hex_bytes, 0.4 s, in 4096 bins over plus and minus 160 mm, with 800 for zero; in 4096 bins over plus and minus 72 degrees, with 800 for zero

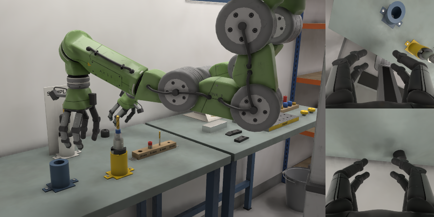R -199 430 1478, -43 85 32, -60 0 -80, 53, tips 18 -34 147, 18 35 146, -18 34 146, -18 -34 146. L -225 316 880, 0 100 0, 31 0 95, 57, tips 18 37 147, 18 -37 146, -18 -36 146, -18 36 146. Base. Camera 1362, 0 25 97, 100 -1 0

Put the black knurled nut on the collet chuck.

7918F383B7E67487DE94C8008008008008008008008008008008008008008008008008008008A6800800800800800800800800800800800800800800800
